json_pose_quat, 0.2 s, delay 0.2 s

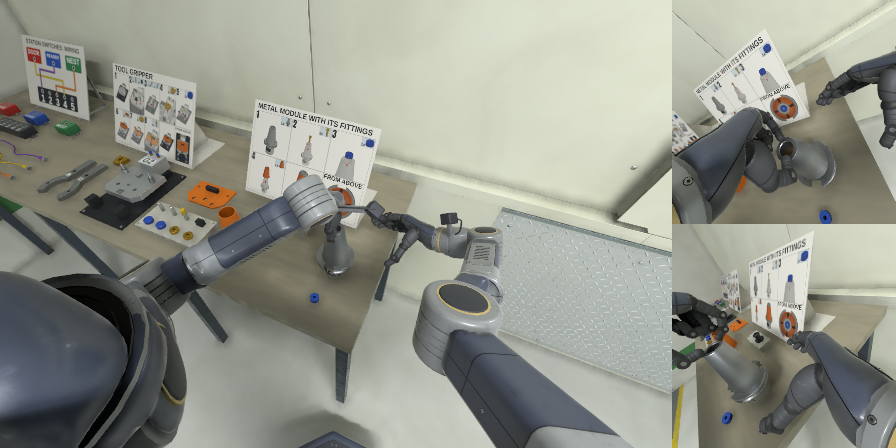R 578 108 115, -43 73 -53, 86 50 0, 96, tips 15 -21 118, 21 115 119, 4 116 120, -13 116 116, -28 113 96. L 523 210 177, 6 -1 -100, -96 -27 -5, 14, tips 17 -27 106, 18 -67 108, 6 -45 62, -10 -43 56, -22 -42 50. Base. Head 23 48. Camera 107 32 698, 62 26 -75, 39 -92 0
{"right": {"position": [0.578, 0.108, 0.115], "rotation": [0.421, -0.436, -0.758, -0.242], "gripper": 0.096, "thumb": [0.015, -0.021, 0.118], "index": [0.021, 0.115, 0.119], "middle": [0.004, 0.116, 0.120], "ring": [-0.013, 0.116, 0.116], "little": [-0.028, 0.113, 0.096]}, "left": {"position": [0.523, 0.210, 0.177], "rotation": [0.012, -0.796, 0.605, -0.025], "gripper": 0.014, "thumb": [0.017, -0.027, 0.106], "index": [0.018, -0.067, 0.108], "middle": [0.006, -0.045, 0.062], "ring": [-0.010, -0.043, 0.056], "little": [-0.022, -0.042, 0.050]}, "base": [0.000, 0.000, 0.000], "head": [0.396, 0.838]}

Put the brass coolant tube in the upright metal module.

{"right": {"thumb": [0.015, -0.022, 0.118], "ring": [-0.013, 0.115, 0.116]}, "left": {"position": [0.494, 0.211, 0.185], "rotation": [0.013, -0.814, 0.580, -0.023], "gripper": 0.022, "thumb": [0.016, -0.021, 0.107], "index": [0.017, -0.070, 0.107], "middle": [0.006, -0.045, 0.070], "ring": [-0.010, -0.041, 0.061], "little": [-0.022, -0.040, 0.055]}}
